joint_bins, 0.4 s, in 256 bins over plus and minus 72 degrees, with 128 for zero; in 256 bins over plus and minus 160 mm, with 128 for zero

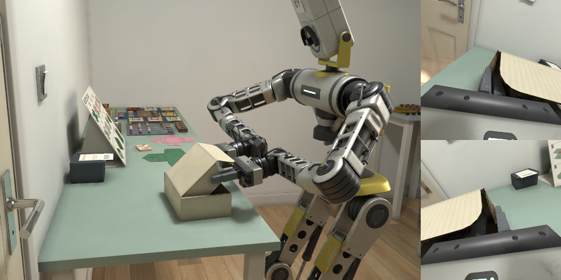R joints 67 28 -111 122 -23 -101 110, 458 -75 111, 99 -2 -16, -3 -100 -6, 22. L joints 54 38 -98 127 -32 -97 101, 452 122 114, 99 8 -15, 9 -99 6, 2. Torso joints 403. Base. Camera 761 1150 497, -27 -93 -25, -96 27 3

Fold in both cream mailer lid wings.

127 130 124 138 123 122 123 51 128 128 128 128 128 128 128 0 128 128 128 128
